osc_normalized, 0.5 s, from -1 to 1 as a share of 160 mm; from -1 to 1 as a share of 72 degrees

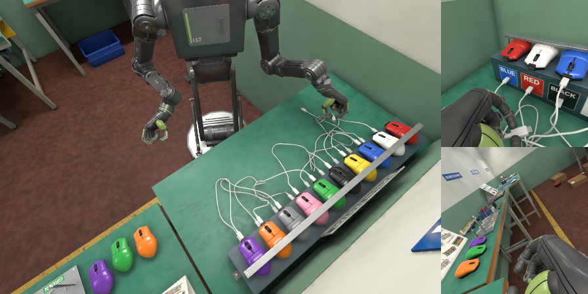R 408 -258 102, 92 16 -35, 17 -99 -1, 10, tips 18 29 106, 18 64 107, 6 43 74, -10 40 66, -22 39 60. L 373 483 96, 51 -6 -86, -13 -99 -1, 2, tips 18 -34 106, 20 -57 108, 7 -45 63, -10 -43 56, -22 -42 51. Base. Camera 871 -1 855, -48 0 -87, 10 99 -5

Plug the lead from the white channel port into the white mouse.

[0.004, 0.000, -0.002, 0.000, 0.000, 0.000, 0.80, 0.000, 0.000, 0.000, 0.000, 0.000, 0.000, 0.000, 0.000, 0.000, 0.000, 0.000, 0.000, 0.000, 0.000, 0.000, 0.210, 0.459, 0.061, 0.003, -0.008, 0.442, 1.00, 0.000, 0.000, 0.000, 0.000, 0.000, 0.000, 0.000, 0.000, 0.000, 0.000, 0.000, 0.000, 0.000, 0.000, 0.000, 0.000, 0.000, 0.000]
